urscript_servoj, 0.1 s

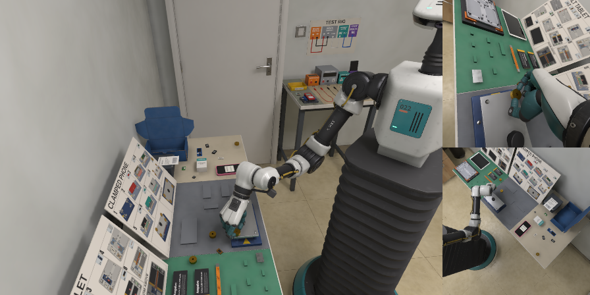R joints 14 17 95 23 -73 -8, 517 -313 50, -1 0 -100, 99 16 -1, 11, tips 17 30 107, 17 67 108, 6 44 73, -10 40 65, -21 39 58. Torso joints 440. Base. Camera 991 143 839, -57 -62 -54, -71 70 -4
servoj([0.2510, 0.3012, 1.6545, 0.3935, -1.2657, -0.1365])
rq_move(227)
set_thumb([0.017, 0.030, 0.107])
set_index([0.017, 0.067, 0.108])
set_middle([0.006, 0.044, 0.073])
set_ring([-0.010, 0.040, 0.065])
set_little([-0.021, 0.039, 0.058])
set_torso([0.440])
set_base([0.000, 0.000, 0.0000])

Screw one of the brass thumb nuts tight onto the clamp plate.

servoj([0.2454, 0.2798, 1.6614, 0.3266, -1.2633, -0.0623])
rq_move(255)
set_thumb([0.020, 0.051, 0.095])
set_index([0.022, 0.045, 0.094])
set_middle([0.006, 0.044, 0.070])
set_ring([-0.010, 0.040, 0.062])
set_little([-0.021, 0.039, 0.056])
set_base([0.000, 0.000, -0.0001])
